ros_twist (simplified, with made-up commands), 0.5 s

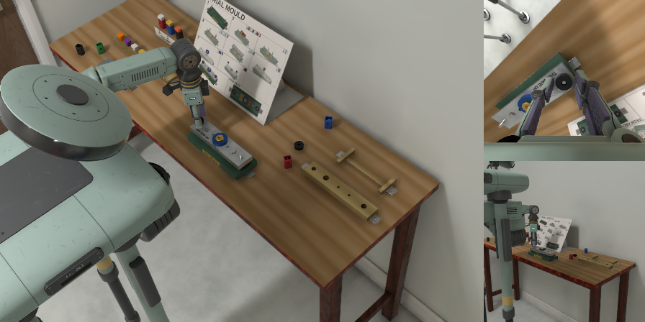R 579 283 81, 0 -1 -100, 61 79 -1, 38. Base. Camera -108 -880 1437, 37 53 -76, 75 -66 -9

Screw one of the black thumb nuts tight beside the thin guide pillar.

twist: {linear: {x: 0.000, y: 0.000, z: 0.000}, angular: {x: 0.00, y: 0.00, z: -0.04}}
gripper: {position: 0.000}
cmd_vel: {linear: {x: 0.000, y: 0.000}, angular: {z: 0.000}}
